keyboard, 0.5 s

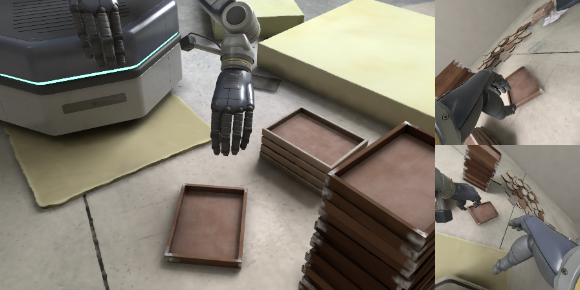R -194 332 699, 0 100 0, 36 0 -93, 96, tips 15 -12 123, 21 106 124, 4 106 125, -13 107 122, -28 104 102. L 5 500 629, -5 97 -25, 12 25 96, 35, tips 15 -22 124, 21 -72 125, 4 -73 125, -12 -73 122, -28 -75 109. Camera 608, 0 63 78, 100 1 0

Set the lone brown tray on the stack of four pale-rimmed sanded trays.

L> a13 f51 s25 k3 e5 z2
